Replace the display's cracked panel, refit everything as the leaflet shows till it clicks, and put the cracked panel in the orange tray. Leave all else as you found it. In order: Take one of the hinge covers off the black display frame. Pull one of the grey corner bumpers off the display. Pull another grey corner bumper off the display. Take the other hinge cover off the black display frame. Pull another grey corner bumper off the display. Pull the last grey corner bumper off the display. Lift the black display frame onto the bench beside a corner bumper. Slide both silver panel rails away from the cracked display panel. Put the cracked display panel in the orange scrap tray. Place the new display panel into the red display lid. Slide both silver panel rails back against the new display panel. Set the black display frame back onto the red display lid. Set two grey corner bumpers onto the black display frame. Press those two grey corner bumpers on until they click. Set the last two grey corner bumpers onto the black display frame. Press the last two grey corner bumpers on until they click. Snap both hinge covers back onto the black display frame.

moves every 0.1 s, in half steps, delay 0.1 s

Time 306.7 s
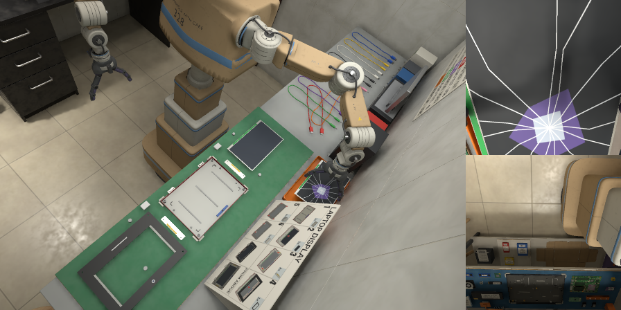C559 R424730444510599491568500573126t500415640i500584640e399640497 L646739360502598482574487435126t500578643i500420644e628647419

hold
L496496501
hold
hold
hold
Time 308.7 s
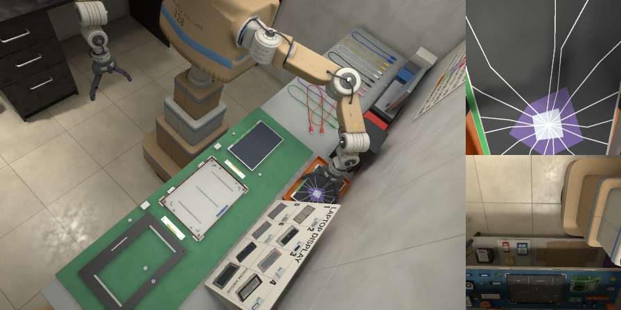C559 R424730443510599491568500573126t500415640i500584640e399641497 L645746359501598483574487434126t500579642i500419643e627651417

L498476504t500504498
R501498501 L497460506i500499499
R500498500 L485450513
R501500499 L469446525
L444464543
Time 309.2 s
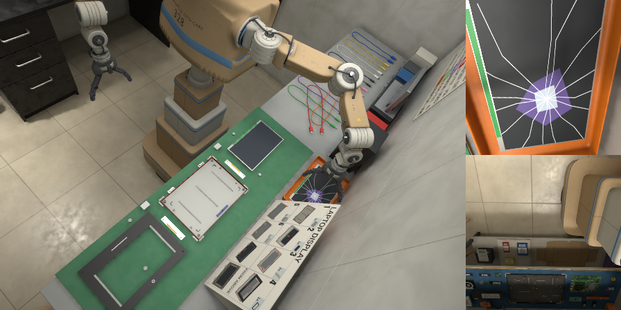C559 R424730443510599491568500573126t500415640i500584640e400640497 L644739360501598483574487434126t500585639i500416640e628647420

R501498501 L422486557
R501498499 L411496565e513508556
R500500497 L411498562e509512546
R500500497 L405500554500504503500e503506524
R501500499 L402500544503508503500e501508504
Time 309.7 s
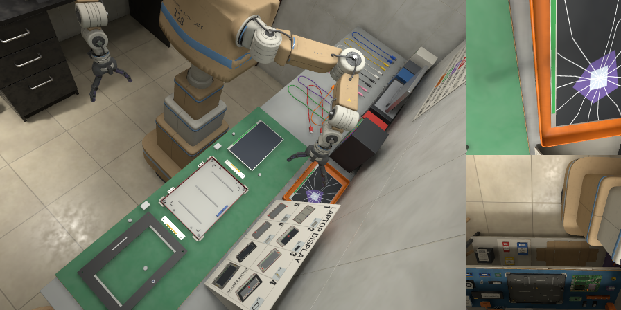C559 R425730442510599491568500573126t500415640i500584640e400641496 L624734374502598482574486434126t500585639i500415640e632646435

R503500497 L397498524503514503500
R502500496 L394498502503520503500
R502500496 L398498480504524502500e479488408
R502502496 L401500463504528502500
R502500496 L403500456504532502500
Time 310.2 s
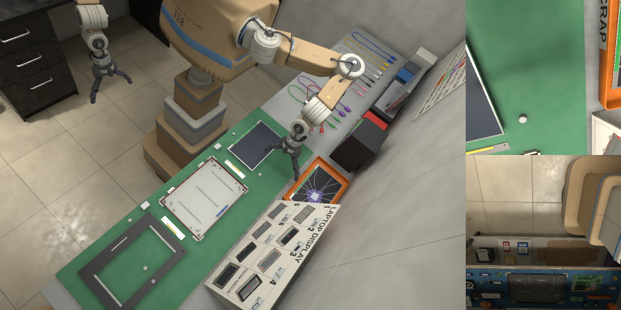C559 R425731441510599491568500573126t500415640i500584640e402641494 L596734377499599483563487424126t500585639i500415640e630646425

R501502499 L407498455503532503500
R501500499 L409496453503532503500
R503500497 L407496452501532501500
R504502496 L404496455501530501500
R504502496 L400496459501530501500
